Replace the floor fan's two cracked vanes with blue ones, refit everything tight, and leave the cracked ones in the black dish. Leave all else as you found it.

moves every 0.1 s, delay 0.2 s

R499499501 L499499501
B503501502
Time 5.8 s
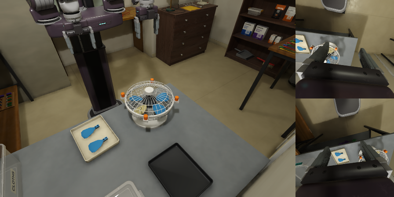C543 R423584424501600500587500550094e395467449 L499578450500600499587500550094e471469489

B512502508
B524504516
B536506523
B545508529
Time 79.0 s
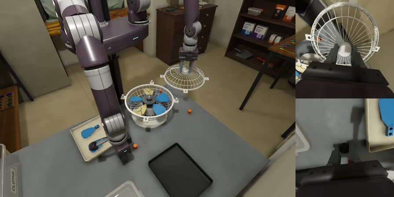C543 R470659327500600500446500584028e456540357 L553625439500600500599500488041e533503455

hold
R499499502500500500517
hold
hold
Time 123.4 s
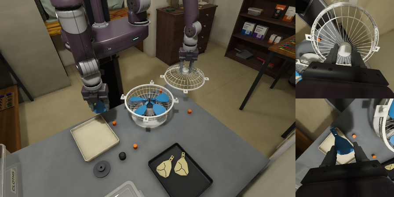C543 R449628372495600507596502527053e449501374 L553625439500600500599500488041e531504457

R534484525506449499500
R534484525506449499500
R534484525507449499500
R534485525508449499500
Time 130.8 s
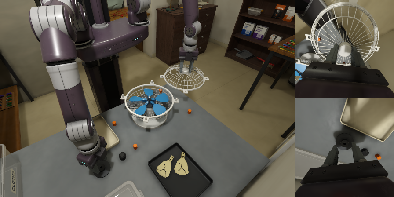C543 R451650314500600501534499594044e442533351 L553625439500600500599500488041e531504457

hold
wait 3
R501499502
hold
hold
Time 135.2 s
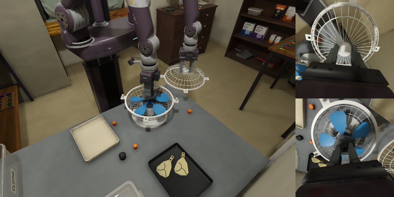C543 R501622386500600500534500594025e476500399 L553625439500600500599500488041e531505457

hold
hold
hold
hold
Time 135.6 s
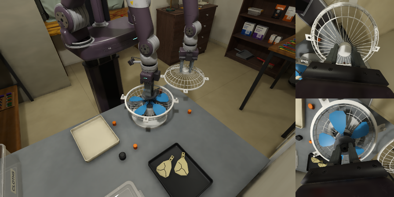C543 R501622386500600500534500594025e476500399 L553625439500600500599500488041e531504457

R498499500
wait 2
R499500500
hold
R499499500
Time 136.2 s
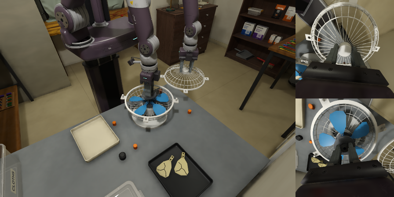C543 R501622386500600500534500594025e476500399 L553625439500600500599500488041e531504457

R499500500
R499502499
R500504499
R500505500
R499505500
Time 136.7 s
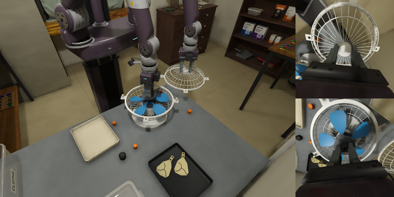C543 R501623386500600500534500594025e476501398 L553625439500600500599500488041e531504457

R498505500
R498505500
R499504501
R500504501
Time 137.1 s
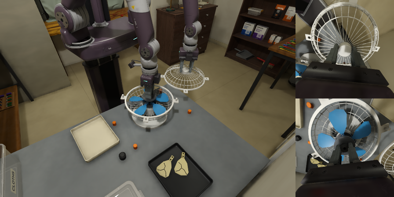C543 R501626385500600500534500594025e478503397 L553625439500600500599500488041e531504457

R499505500
R499505500
R499505500
R499504500
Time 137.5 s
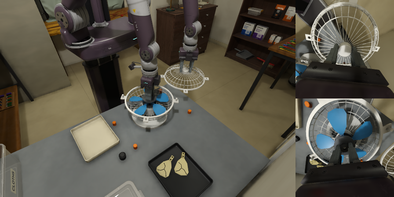C543 R501628385500600500534500594025e479505397 L553625439500600500599500488041e531504457

R499504500
R499505501
R499504501
R499499500
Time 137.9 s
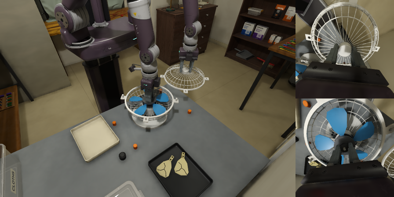C543 R501631385500600500534500594025e480507397 L553625439500600500599500488041e531504457

hold
hold
hold
hold
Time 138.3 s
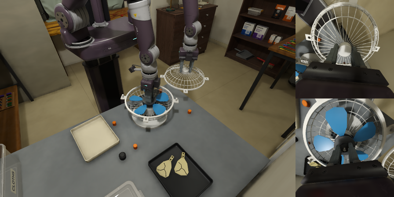C543 R501631385500600500534500594025e480507396 L553625439500600500599500488041e531505457

hold
R499499501500500500519
hold
hold
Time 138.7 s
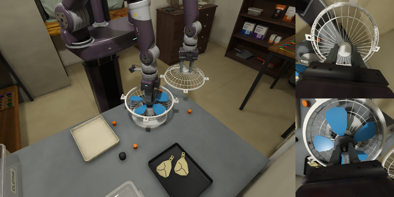C543 R501631385500600500534500594025e480507397 L553625439500600500599500488041e531504457

hold
hold
R498492499500499500500
R497482496500497500500
R492478485500492500503
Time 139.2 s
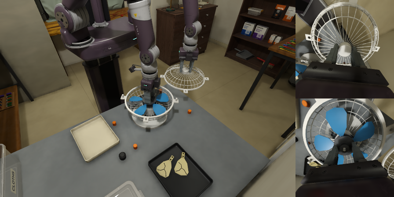C543 R501630386500600500533500594044e479506397 L553625439500600500599500488041e531504457

R484481472500486500500
R479491460500483500500
R475502452500482500500
R474508448500482500500
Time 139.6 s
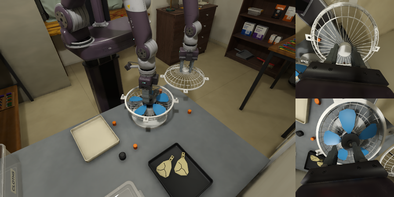C543 R496622377500600500518500598047e472501390 L553625439500600500599500488041e531504457

R474509447500482500500
R474510448499482501500
R474511449499481501500
R474518451499481500500
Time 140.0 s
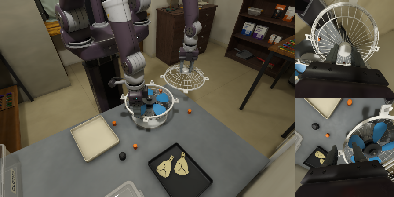C543 R485626354501600501491499600047e463506375 L553625439500600500599500488041e531504457

R476526453499482500500
R481535462499482500500
R486543472499482500500
R491540483498486500500
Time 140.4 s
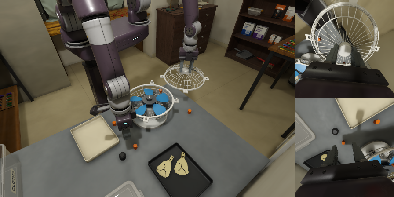C543 R474635333500600501463499593047e457519362 L553625439500600500599500488041e531504457

R495530493498490500500
R498517499
R500506501499498500500
hold
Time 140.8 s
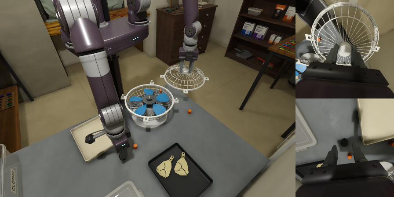C543 R470651327500600501446499584047e456532357 L553625438500600500599500488041e531504457

R500499501
hold
hold
hold
hold
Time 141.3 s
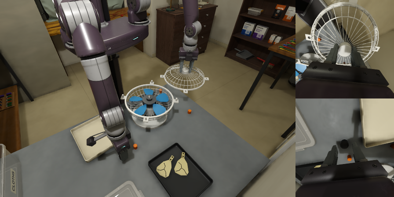C543 R470652327500600500446500584047e456532357 L553625439500600500599500488041e531504457

hold
R500499501
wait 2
R500507501
R501514501
R501515501
R500512501
R499508501
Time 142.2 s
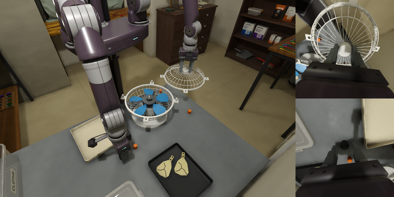C543 R471656327500600500446500584047e457537357 L553625439500600500599500488041e531504457

R499505501
hold
R500500501500500499460
R500499501500500499460
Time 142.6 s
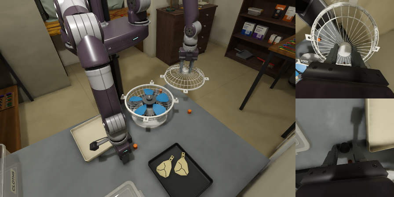C543 R471660327500600500446500584047e457540356 L553625439500600500599500488041e531504457

R499499501500501500471
hold
R500497501500499500500
R500488501500496500500
